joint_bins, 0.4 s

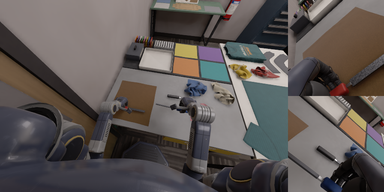R joints 47 -8 -52 123 -8 -81 1, 401 -160 893, 0 0 -100, 100 1 0, 15, tips 16 30 124, 21 61 126, 4 61 125, -12 60 122, -28 57 109. L joints -4 -16 10 109 9 -56 -10, 389 222 780, 0 0 -100, -100 5 0, 16, tips 15 -30 124, 21 -61 125, 4 -61 125, -13 -60 122, -28 -57 109. Torso joints 615. Base. Head 12 58. Camera 99 15 1462, 52 11 -85, 21 -98 0

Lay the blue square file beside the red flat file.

128 128 128 128 128 128 128 2 128 128 128 128 128 128 128 128 128 128 128 128 128 128 128 128 128 128 128 128 128 128 65 128 140 131 128 119 130 128 123 128 128 122 129 128 124 128 128 128 128 128 128 128
